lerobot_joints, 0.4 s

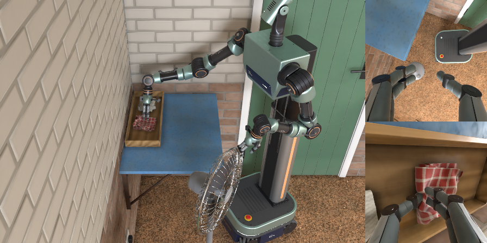R joints 38 27 40 45 -75 -91, 613 -423 850, 25 33 -91, 37 84 40, 1, tips 0 -14 145, 12 5 146, -12 4 147. L joints -26 2 144 18 -110 3, 274 180 942, 10 -26 -96, -99 7 -12, 42, tips 0 30 146, 12 -29 146, -12 -29 147. Torso joints 800. Base. Camera 1166 1379 2322, -32 -71 -63, -91 41 -1
{"right_j1.pos": 37.6, "right_j2.pos": 26.7, "right_j3.pos": 39.7, "right_j4.pos": 45.4, "right_j5.pos": -75.0, "right_j6.pos": -90.8, "right_grip.pos": 0, "right_thumb_x.pos": 0.0, "right_thumb_y.pos": -13.5, "right_thumb_z.pos": 145.1, "right_index_x.pos": 11.5, "right_index_y.pos": 4.6, "right_index_z.pos": 146.2, "right_middle_x.pos": -11.5, "right_middle_y.pos": 3.7, "right_middle_z.pos": 146.8, "left_j1.pos": -26.3, "left_j2.pos": 2.0, "left_j3.pos": 143.7, "left_j4.pos": 17.6, "left_j5.pos": -110.2, "left_j6.pos": 3.2, "left_grip.pos": 33, "left_thumb_x.pos": 0.0, "left_thumb_y.pos": 30.0, "left_thumb_z.pos": 145.5, "left_index_x.pos": 11.5, "left_index_y.pos": -28.8, "left_index_z.pos": 146.5, "left_middle_x.pos": -11.5, "left_middle_y.pos": -28.8, "left_middle_z.pos": 146.8, "t1.pos": 800.0, "forward.pos": 0.0, "left.pos": 0.0, "turn_left.pos": 0.0}

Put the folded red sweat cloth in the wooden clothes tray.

{"right_j1.pos": 37.2, "right_j2.pos": 26.8, "right_j3.pos": 40.9, "right_j4.pos": 45.4, "right_j5.pos": -75.5, "right_j6.pos": -90.2, "right_grip.pos": 16, "right_thumb_x.pos": 0.0, "right_thumb_y.pos": -26.5, "right_thumb_z.pos": 145.6, "right_index_x.pos": 11.5, "right_index_y.pos": 22.7, "right_index_z.pos": 147.2, "right_middle_x.pos": -11.5, "right_middle_y.pos": 23.2, "right_middle_z.pos": 147.3, "left_j1.pos": -26.3, "left_j2.pos": 2.0, "left_j3.pos": 143.7, "left_j4.pos": 17.6, "left_j5.pos": -110.2, "left_j6.pos": 3.2, "left_grip.pos": 34, "left_thumb_x.pos": 0.0, "left_thumb_y.pos": 29.7, "left_thumb_z.pos": 144.9, "left_index_x.pos": 11.5, "left_index_y.pos": -28.9, "left_index_z.pos": 146.4, "left_middle_x.pos": -11.5, "left_middle_y.pos": -29.1, "left_middle_z.pos": 146.9, "t1.pos": 800.0, "forward.pos": 0.0, "left.pos": 0.1, "turn_left.pos": 0.0}
